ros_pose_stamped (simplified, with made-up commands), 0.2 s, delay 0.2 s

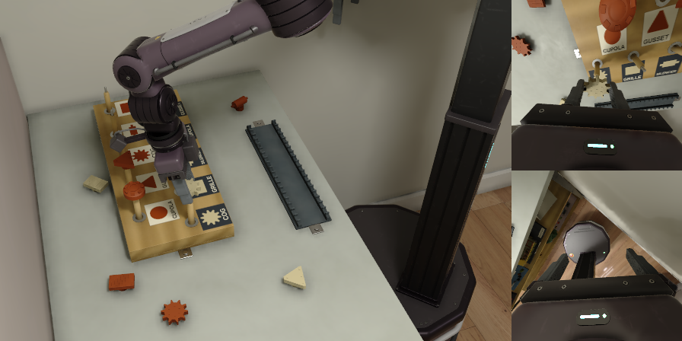R 278 -131 988, 0 0 -100, 0 -100 0, 110. L 314 566 934, -18 -10 -98, 49 -87 0, 47. Base. Camera -206 1250 1788, 34 -64 -69, -88 -48 0
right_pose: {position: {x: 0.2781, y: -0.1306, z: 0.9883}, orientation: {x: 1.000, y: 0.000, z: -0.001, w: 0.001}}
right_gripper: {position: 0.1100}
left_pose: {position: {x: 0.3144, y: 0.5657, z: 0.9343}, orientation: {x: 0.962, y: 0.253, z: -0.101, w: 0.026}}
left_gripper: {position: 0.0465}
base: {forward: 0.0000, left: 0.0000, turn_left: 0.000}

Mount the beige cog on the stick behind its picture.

right_pose: {position: {x: 0.2780, y: -0.1305, z: 0.9884}, orientation: {x: 1.000, y: 0.000, z: -0.001, w: 0.000}}
left_pose: {position: {x: 0.3143, y: 0.5662, z: 0.9308}, orientation: {x: 0.962, y: 0.252, z: -0.100, w: 0.026}}
left_gripper: {position: 0.0366}
base: {forward: 0.0001, left: 0.0000, turn_left: -0.001}
